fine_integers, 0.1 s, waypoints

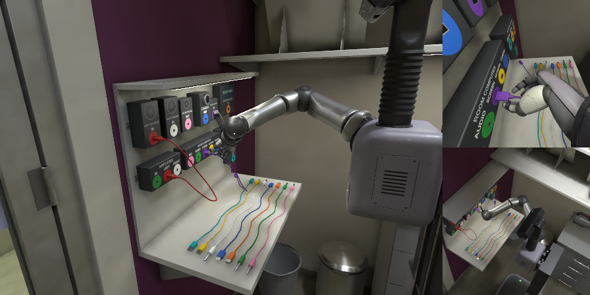R 585 -160 222, 82 4 -57, -21 -91 -37, 13, tips 14 21 105, 13 56 105, 6 37 61, -8 34 56. Base. Camera 143 675 534, 42 -86 -30, -90 -43 -4
58513,-15970,22186,-25417,5299,-13053,1312,1392,2078,10450,1282,5638,10494,564,3661,6051,-814,3391,5551,0,0,0

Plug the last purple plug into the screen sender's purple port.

52994,-17478,23457,-27399,2196,-11777,553,1316,2785,10375,1376,5277,10494,564,3661,6251,-818,3352,5547,-63,-33,-4
